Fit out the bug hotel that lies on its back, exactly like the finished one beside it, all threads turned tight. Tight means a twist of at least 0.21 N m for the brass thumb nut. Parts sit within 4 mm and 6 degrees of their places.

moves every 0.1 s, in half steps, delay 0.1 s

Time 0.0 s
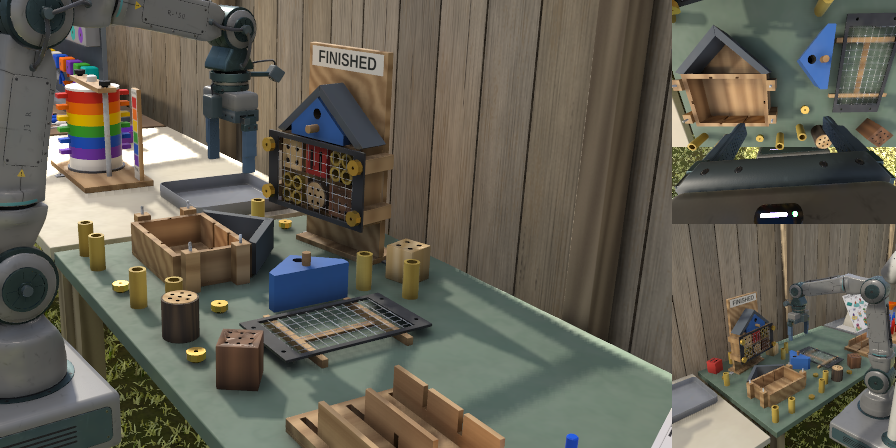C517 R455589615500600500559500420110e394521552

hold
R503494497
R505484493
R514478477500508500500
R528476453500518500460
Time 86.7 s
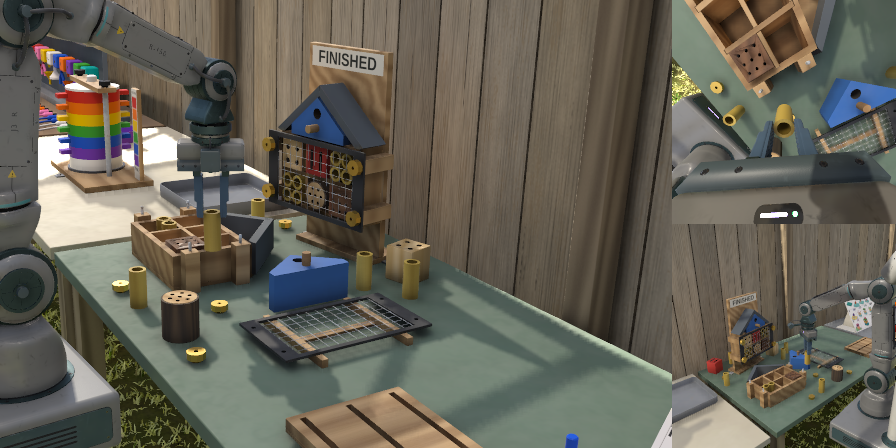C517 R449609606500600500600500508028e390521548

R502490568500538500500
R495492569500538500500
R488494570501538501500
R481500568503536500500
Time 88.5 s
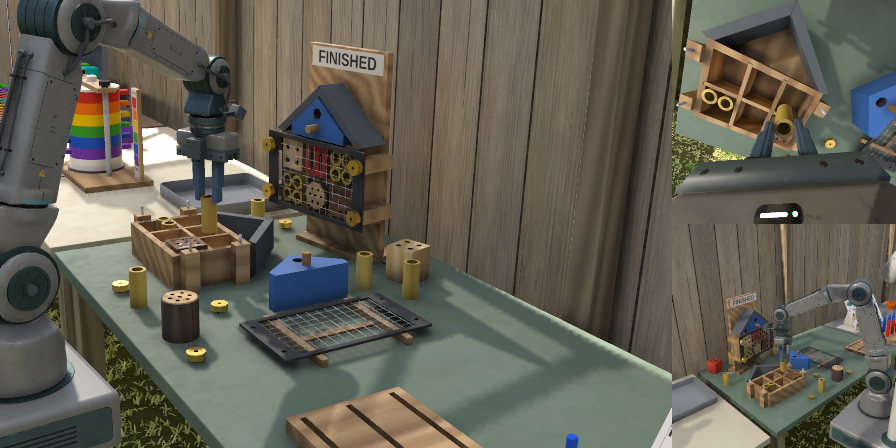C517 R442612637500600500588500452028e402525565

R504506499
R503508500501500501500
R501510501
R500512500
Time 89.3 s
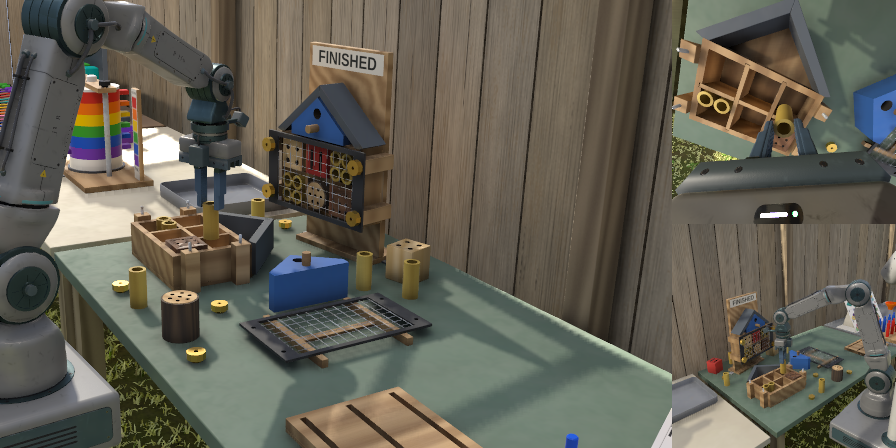C517 R443616637499600501588501452028e403525566

R500506500
hold
hold
hold
R499506499
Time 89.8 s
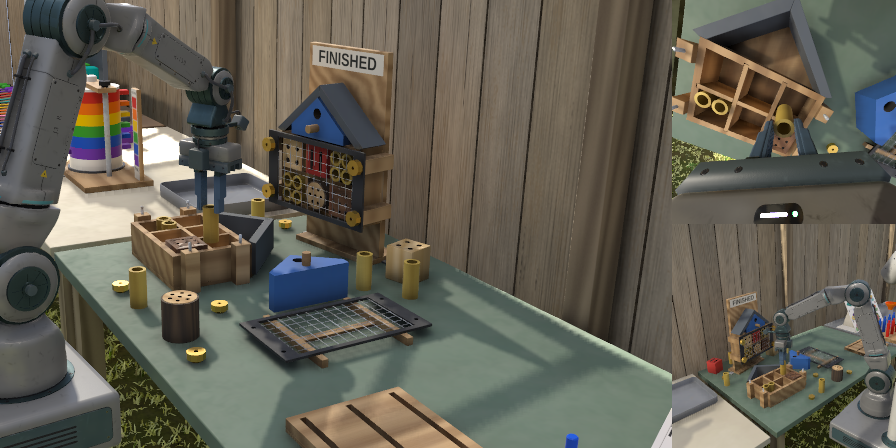C517 R443617637499600501588501452028e403526566

R497514500
R497526500
R497534500
R499540501
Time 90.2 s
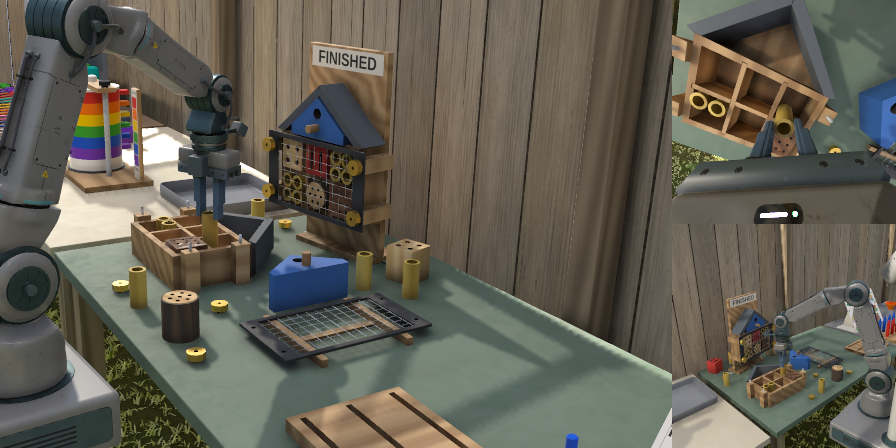C517 R442621637499600501588501452028e404526567

R499540501
R500536500
R499528499
R500518500
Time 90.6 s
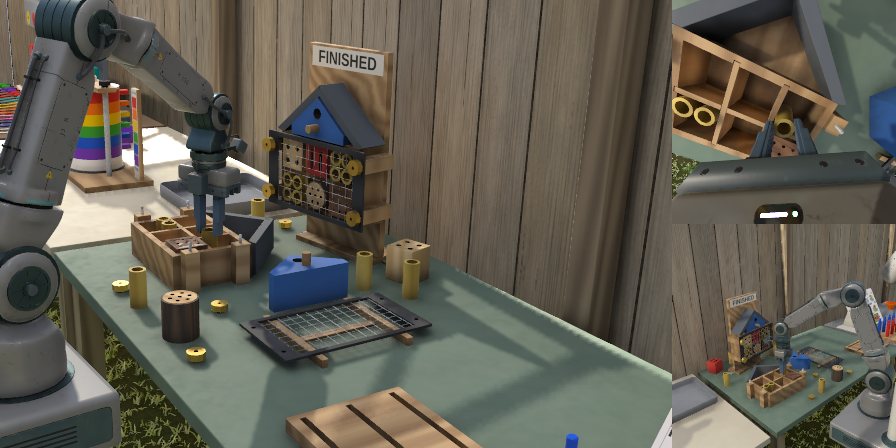C517 R442629637499600501588501452028e406527570

R500510500
R500506500
hold
hold
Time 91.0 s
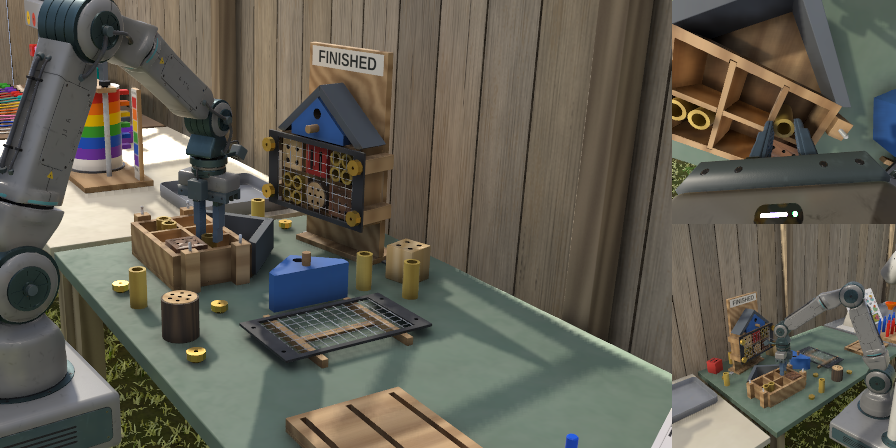C517 R442632637499600501588501452028e407528571

hold
R500498500500500500510
R500498500500500500505
hold
hold
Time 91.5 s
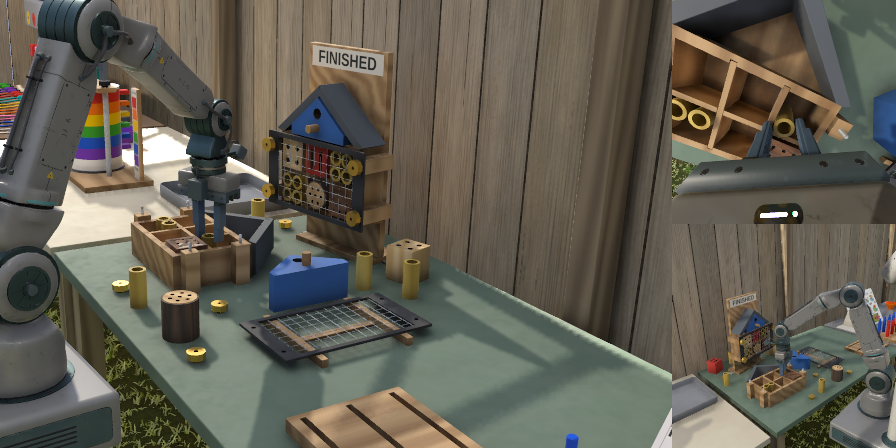C517 R442631638499600501588501452033e407528571

R500494500
R501484499
R499468496
R495452491500498500500
R484450477500496500500
